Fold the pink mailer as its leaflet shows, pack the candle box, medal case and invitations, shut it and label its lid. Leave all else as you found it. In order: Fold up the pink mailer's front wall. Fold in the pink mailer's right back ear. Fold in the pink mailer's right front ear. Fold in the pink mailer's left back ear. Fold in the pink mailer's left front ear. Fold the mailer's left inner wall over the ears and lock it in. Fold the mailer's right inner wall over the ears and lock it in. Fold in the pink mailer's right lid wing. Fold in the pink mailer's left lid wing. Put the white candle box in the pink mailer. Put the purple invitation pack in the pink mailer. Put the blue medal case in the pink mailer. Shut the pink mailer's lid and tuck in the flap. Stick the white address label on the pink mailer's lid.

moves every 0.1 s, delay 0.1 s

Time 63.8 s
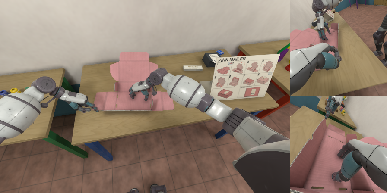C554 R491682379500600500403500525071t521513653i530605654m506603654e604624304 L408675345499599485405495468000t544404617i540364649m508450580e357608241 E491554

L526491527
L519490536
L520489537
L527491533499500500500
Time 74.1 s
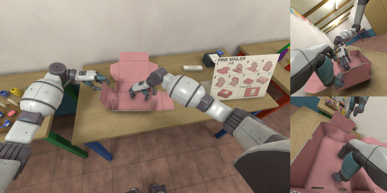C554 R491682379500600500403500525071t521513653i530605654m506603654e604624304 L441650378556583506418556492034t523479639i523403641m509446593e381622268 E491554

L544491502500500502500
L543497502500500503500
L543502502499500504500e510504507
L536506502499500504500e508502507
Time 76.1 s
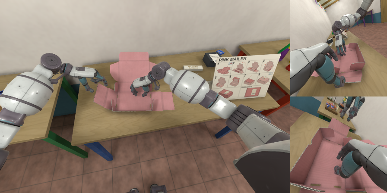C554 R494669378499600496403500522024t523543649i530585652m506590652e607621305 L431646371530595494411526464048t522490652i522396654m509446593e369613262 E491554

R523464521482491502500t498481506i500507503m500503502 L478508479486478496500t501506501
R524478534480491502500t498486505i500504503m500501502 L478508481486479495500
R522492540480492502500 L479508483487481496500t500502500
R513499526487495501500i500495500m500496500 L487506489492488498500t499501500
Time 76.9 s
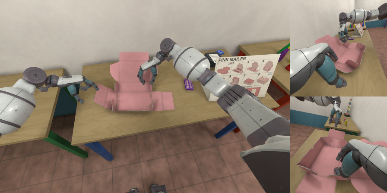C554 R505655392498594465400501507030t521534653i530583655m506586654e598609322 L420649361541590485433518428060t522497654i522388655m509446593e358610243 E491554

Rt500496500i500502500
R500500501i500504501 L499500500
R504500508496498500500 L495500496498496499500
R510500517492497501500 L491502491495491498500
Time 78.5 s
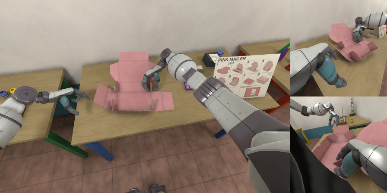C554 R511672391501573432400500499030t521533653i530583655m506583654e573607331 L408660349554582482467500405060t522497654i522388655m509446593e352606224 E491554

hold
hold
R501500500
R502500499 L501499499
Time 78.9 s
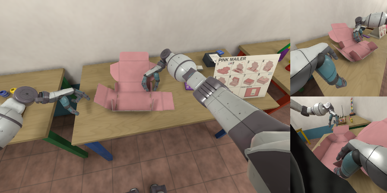C554 R511673391501573431400500499030t521533653i530583655m506583654e573607331 L408660349554582481467500405060t522497654i522388655m509446593e352606224 E491554

R502499498 L501499498
L501499498
hold
hold
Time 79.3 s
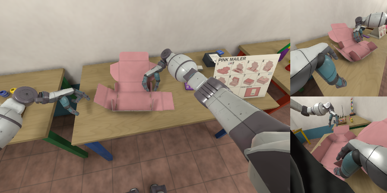C554 R512672391501573432400500499030t521533653i530583655m506583654e574607331 L408660348554582481467500405060t522497654i522388655m509446593e352605224 E491554

hold
R499502501t500502500i500496500m500497500
R499502502t500504500i500495500m500495500
R499502501i500495500
Rt500503501i500494500m500495500
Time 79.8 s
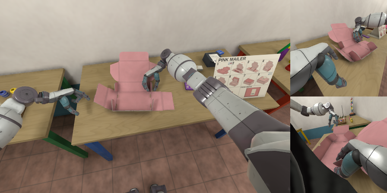C554 R512673391501573431400500499024t522535653i530579655m506580654e573607331 L408660348554582481467500406060t522497654i522388655m509446593e352605224 E491554

Rt500503501i500495500m500495500
R500500500t500503500i500494500m500495500
Rt500505500i500494500m500495500
Rt500506500i500494500m500495500
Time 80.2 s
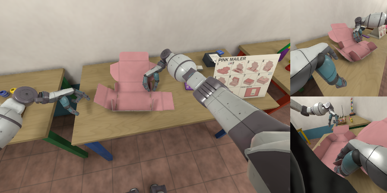C554 R512673391501573431400500499014t522539653i530573655m506574654e573607331 L408660348554582481467500406060t522497654i522388655m509446593e352605224 E491554

Ri500494500m500495500
R499500500t500505500i500495500m500495500
Rt499506500m500495500
Rt499506500m500496500
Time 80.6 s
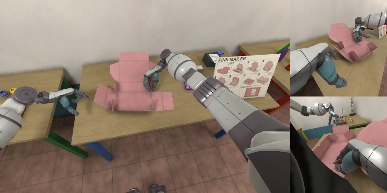C554 R511673391501573431400500499002t522544654i530566655m506568655e573607331 L408660348554582481467500406060t522497654i522388655m509446593e352605224 E491554

Rt500507498i500494498m500499499
Rt502518492i499485494m500495496
Rt504529486i499478490m501490494
R500501498505500499500t504532485i499477489
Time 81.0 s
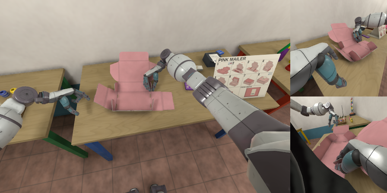C554 R511673391501573431400500499000t521547653i530564655m506566654e573607331 L408660348554582481467500406060t522497654i522388655m509446593e352605224 E491554

R500501493513500499500m501490495e537511483
R501502488519500500500
R502504485523500501500
R501505485525500501500
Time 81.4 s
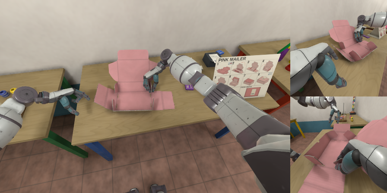C554 R511674389502585447400501499000t521547653i528564654m507566653e585611326 L408660348554582481467500406060t522497654i522388655m509446593e352605224 E491554

R500507485525500501500
R500508486525500501500
R500511487524500500500
R499514488523499500500
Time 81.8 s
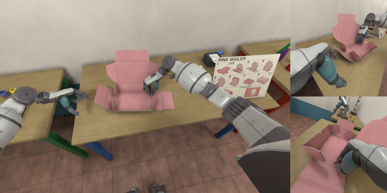C554 R512678384501598481400501499000t521547653i528564654m507566653e604616312 L408660348554582481467500405060t522497654i522388655m509446593e352605224 E491554

R498520490519499501500
R498522492514500501500
R499517496507500500500 L500501501
hold
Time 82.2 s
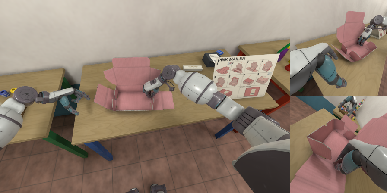C554 R510682383500600507400500499000t520546653i528562654m507564653e613620303 L408660349554582482467501406060t522497654i522388655m509446593e352606225 E491554

hold
hold
L500500501
L503503499500499500500
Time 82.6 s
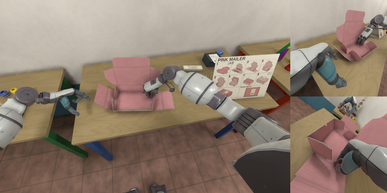C554 R510682383499600507400499499000t520546653i528562654m507564653e614620302 L408661349554582481467500406060t522497654i522388655m509446593e352606225 E491554

L514513500
L526520503
L533515504501500502500
L533502504502499505500
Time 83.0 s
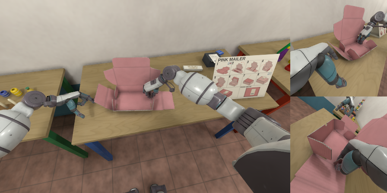C554 R511682383499600507400499499000t520546653i528562654m507564653e614620302 L416667348554582481468500405060t522497654i522388655m509446593e354609224 E491554

L531489502504497508500
L529482501506495509500
L527484499510492509500
L526490498514490509500
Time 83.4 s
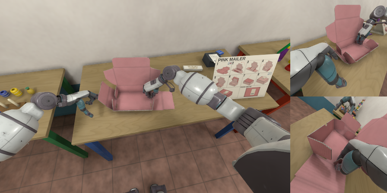C554 R510682383499600507400499499000t520546653i528562654m507564653e614620302 L429663348545589490473503404060t522497654i522388655m509446593e354609225 E491554

L525493497517489509500i500500499
L526493498517488508500
L529495499517488507500
L530498500517488508500i500499500
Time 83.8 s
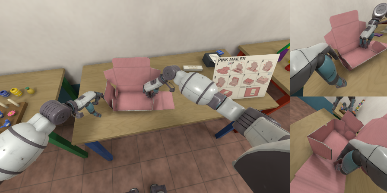C554 R511682383499600507400499499000t520546653i528562654m507564653e614620302 L439660348534593517488522403060t521497654i522388654m509446593e360616215 E491554

L528502501518489508500
L525506502518490508500
L522510503519491508500i500499500
L519513504519492508500
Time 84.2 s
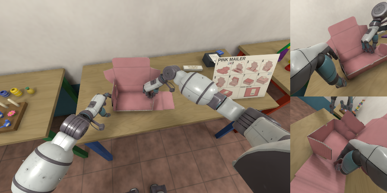C554 R510682383499600507400499499000t520546653i528562654m507564653e614620302 L450660349519587545498546411060t521497654i521387654m509446593e384637201 E491554

L517515505519493508500
L516515508516494508500
L512509517505496507500i500500501
L507503528494499505500
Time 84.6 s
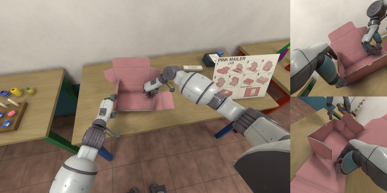C554 R510682383499600507400499499000t520546653i528562654m507564653e613620302 L456664351505576565500565424061t521497654i521387654m509446593e417650188 E491554

L502499535488501503500
L502501533486502502500t500497500i501505500
L507503523483504502500t501489501i502513501m500500497
L512507514481505504500i502510501m500501496
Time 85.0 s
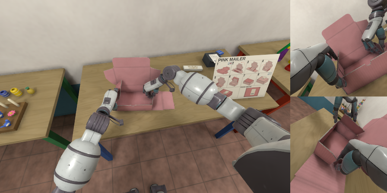C554 R511682383500600507400500499000t520546653i528562654m507564653e614620302 L458663363502585553497553415060t521498653i521389655m509446593e414652206 E491554

L512510510479505506500t501494500i501503500
L510513510479503507500m500500497
L507514510479500508500m500499497
L506515509480497508500
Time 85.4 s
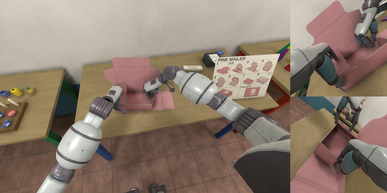C554 R511682383500600507400500499000t520546653i528562654m507564653e614620302 L462667366497596527489526404055t521496653i521394655m509446588e407650227 E491554

L505513508481495510500m500500497
L505514505482493511500t501497500i500499500m500500497
L503513504483492513500t501498500i500498500
L503513502483492513500t501499500i500498500m500500501
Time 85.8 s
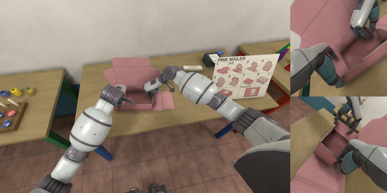C554 R510682383499600507400499499000t520546653i528562654m507564653e613620302 L463671366482598501495500400056t521495653i521392655m509446584e414650244 E491554

L502511501483492513500t500497500i500502500m500500502
L501511500484491513500t501500500i500498500m500500503
L498510500485491513500t500501500m500500503e518493532
L496509499487491511500t500501500m500500507e514493527
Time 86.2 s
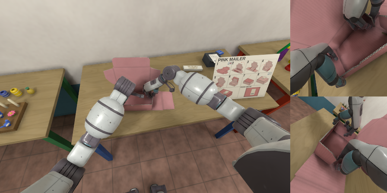C554 R510682383499600507400499499000t520546653i528562654m507564653e613620302 L463675365465591477509478403056t521494653i521390655m509446586e423648258 E491554

L493505500492495507500t500503500i500497500
L491501502t500502500
L489500502500500500500
L489500502501500500500
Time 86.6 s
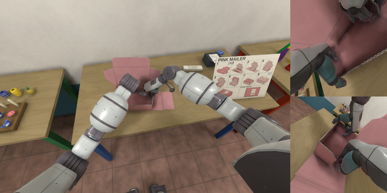C554 R510682382499600507400499499000t520546653i528562654m507564653e614620302 L460675363459585466516470406059t521496653i523388655m509446593e426646265 E491554

L491501502i497498499
Li497498499
hold
Li495498499
L497501502502499500500
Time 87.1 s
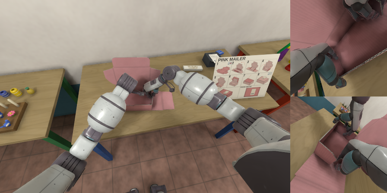C554 R510682382499600507400499499000t520546653i528562654m507564653e613620302 L458675363459585467515471406060t521497653i524388655m509446593e424646264 E491554

L497498503509503499500i495498499
L496494503517506496500i495498499
L494493501520507492500
L492494501518506487500
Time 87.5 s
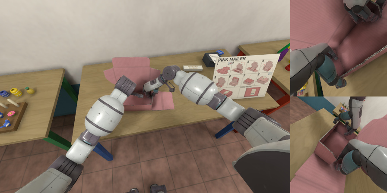C554 R510682382499600507400499499000t520546653i528562654m507564653e613620302 L458674365461590479510482402060t521497653i521387654m509446593e420647258 E491554

L492497502512504482500
L493499502506501479500
L494503501503499481500i499498500
L495508500502499485500
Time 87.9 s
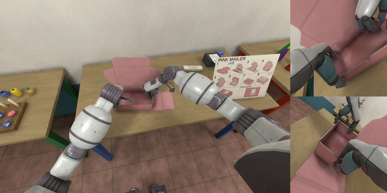C554 R510682383499600507400499499000t520546653i528562654m507564653e614620302 L456672365482598498502498400060t521497653i519387654m509446593e412649245 E491554

L497512500501500491500i500499500
L499514500e496500491
L500516500i500501500
L500520500i501501500
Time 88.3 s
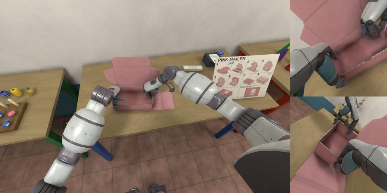C554 R510682383499600507400499499000t520546653i528562654m507564653e613620302 L456674366496600501501501400061t521497653i520386654m509446593e410649240 E491554

L500520499
L500520499
hold
Li501501500
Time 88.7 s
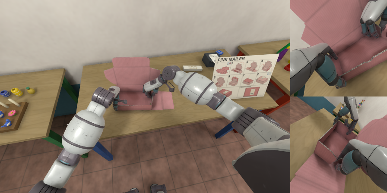C554 R510682384499600507400499499000t520546653i528562654m507564653e613620303 L456675367495600504502504400061t521497653i521387654m509445592e409650239 E491554

Lm500501502
L500522500
L500525500m499501502
hold
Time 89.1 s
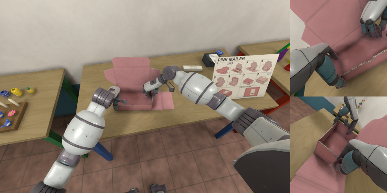C554 R510682384499600507400499499000t520546653i528562654m507564653e613620303 L456675367495600505502505400061t521498653i522388654m509446592e409650239 E491554

L500525499
Lt500498500m500500503
Lt500498501
hold
L500525499493500500500t501497501
L500524499493500503500
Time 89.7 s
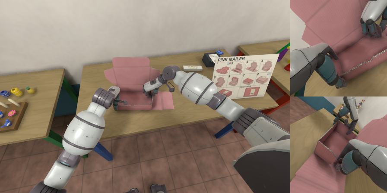C554 R510682384499600508400499499000t520546653i528562654m507564653e613621303 L455675367494600506502506400061t521498653i522388654m509446592e410650239 E491554

L500524499493500505500m499500504
L499524499493500505500t500497500
hold
L499523500494500500500m500501504
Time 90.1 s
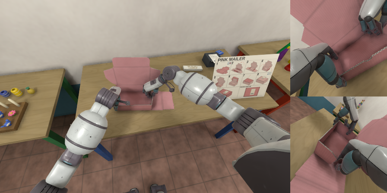C554 R510682383499600508400499499000t520546653i528562654m507564653e613620303 L455675367486599505502505400060t522497654i523387654m508446592e410650240 E491554

Li497500501
hold
L499522499t499498500i497499500
L498518499
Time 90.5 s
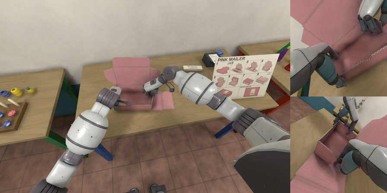C554 R510682383499600508400499499000t520546653i528562654m507564653e613620303 L455675367485599505502505400059t522497654i523388656m509446592e410650241 E491554

L498514499i497499499
L497510500
L497506500i496500499
L497505500t499499499m499500503
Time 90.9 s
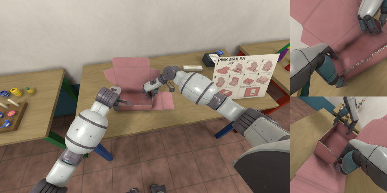C554 R510682383499600507400499499000t520546653i528562654m507564653e613620302 L455675365486599503502503400059t522496654i523386655m509446593e410650241 E491554

hold
L498506500498499500500m499500502
Li496502499m500500501
hold
